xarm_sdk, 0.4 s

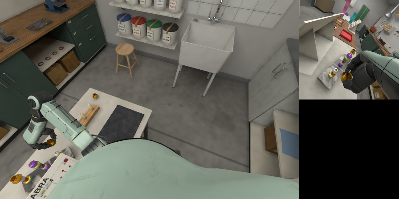R 474 415 164, 0 0 -100, -57 82 0, 21, tips 20 35 148, 31 76 150, 8 76 150, -13 51 68. Base. Camera 98 -23 878, 53 -18 -83, -32 -95 0
arm.set_servo_cartesian([473.8, 415.5, 163.6, 179.8, 0.1, -145.4])
arm.set_gripper_position(158)
arm.move_thumb(19.6, 35.4, 148.4)
arm.move_index(30.7, 76.0, 150.2)
arm.move_middle(8.0, 76.0, 149.9)
arm.move_ring(-13.5, 51.5, 67.8)
base.move(0.0, 0.0, 0.0)

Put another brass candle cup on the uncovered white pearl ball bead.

arm.set_servo_cartesian([460.0, 418.5, 164.1, 179.6, -0.2, -138.6])
arm.set_gripper_position(49)
arm.move_thumb(20.5, 43.0, 146.8)
arm.move_index(30.1, 72.1, 148.8)
arm.move_middle(8.3, 72.8, 148.9)
arm.move_ring(-13.4, 50.6, 68.2)
